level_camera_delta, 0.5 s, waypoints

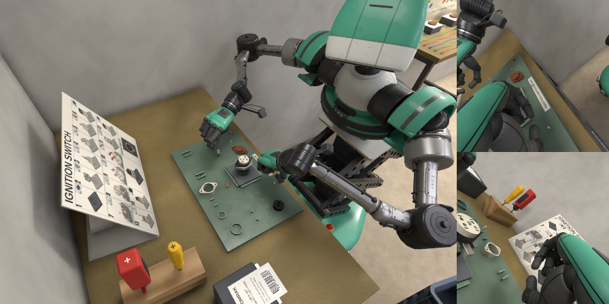R -58 654 612, -44 79 -41, -31 -57 -76, 3, tips 18 34 106, 18 60 108, 6 43 74, -10 40 66, -21 39 60. L 146 689 524, -1 100 0, 42 0 -91, 4, tips 17 -32 107, 18 -59 108, 7 -43 74, -10 -40 66, -21 -39 60. Base. Camera 745, 0 74 67, 100 0 0

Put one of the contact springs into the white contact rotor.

R499501500500500500499i500499500m500500500r500500500l501499500 L502530498500500499497t500497499i501500500m500500501r500500501l500500501 B500500500
